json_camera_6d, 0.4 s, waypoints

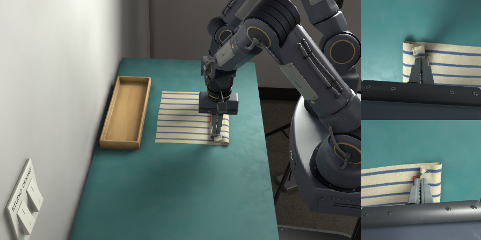R 120 -94 1580, -1 79 61, 100 5 -5, 2. L 108 27 1423, -1 79 61, -100 -5 4, 1. Base. Camera 1783, 1 -79 -61
{"right": {"position": [0.120, -0.094, 1.580], "rotation": [0.070, -0.606, 0.793, 0.997, 0.053, -0.047], "gripper": 0.002}, "left": {"position": [0.108, 0.027, 1.423], "rotation": [-0.065, 0.612, -0.788, -0.998, -0.049, 0.045], "gripper": 0.001}, "base": [0.000, 0.000, 0.000]}

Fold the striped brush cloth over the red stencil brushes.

{"right": {"position": [0.121, -0.095, 1.580], "rotation": [0.070, -0.608, 0.791, 0.997, 0.055, -0.046], "gripper": 0.000}, "left": {"position": [0.108, 0.027, 1.423], "rotation": [-0.065, 0.611, -0.789, -0.998, -0.052, 0.043], "gripper": 0.000}, "base": [0.000, 0.000, 0.000]}
